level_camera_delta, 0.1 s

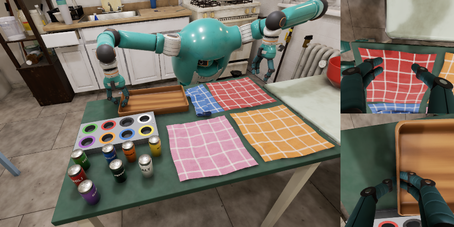R -263 453 678, 0 100 1, 99 0 14, 0, tips 0 -7 145, 12 10 146, -12 10 146. L 413 402 786, 0 100 -1, 21 -1 -98, 61, tips 0 40 145, 12 -39 147, -12 -39 147. Base. Camera 480, -4 61 79, 100 6 0

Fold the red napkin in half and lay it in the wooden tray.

R490500499500499500500t500527482i500477487m500478488 L500500500500500500501t500501500i500500500m500500500 B500500500
